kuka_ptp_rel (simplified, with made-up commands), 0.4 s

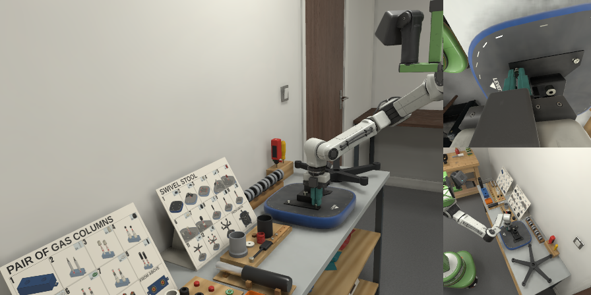R joints 55 66 -116 103 59 -73 -31, 791 -40 82, 0 0 -100, 100 -1 0, 9. Torso joints 551. Base. Camera 266 1416 729, 54 -81 -25, -84 -54 -6

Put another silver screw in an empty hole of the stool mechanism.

PTP_REL {A1 -0.12, A2 -0.44, A3 -0.29, A4 -0.65, A5 -0.29, A6 0.42, A7 -0.29}
GRIP(22.3)
